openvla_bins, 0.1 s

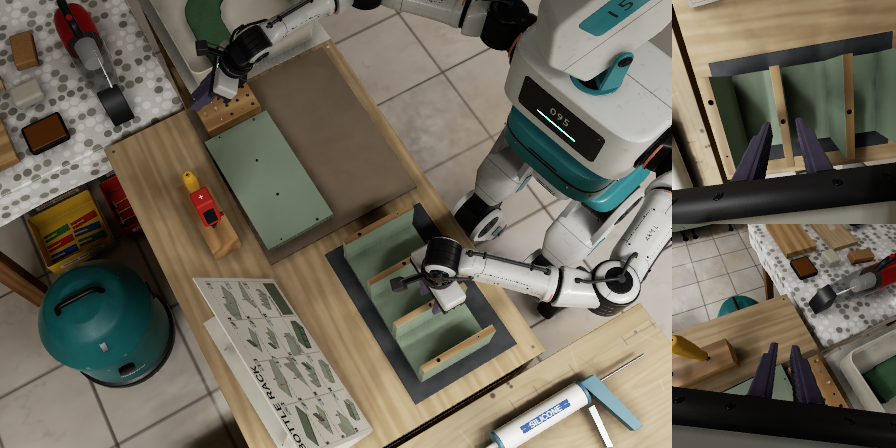R -321 -286 1672, -58 32 74, 5 -90 43, 20. L 203 160 1529, 5 39 92, -48 -80 36, 37. Base. Camera 1628, -5 -39 -92

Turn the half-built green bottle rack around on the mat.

124 120 150 129 137 134 39 128 128 128 128 128 128 73 128 128 128
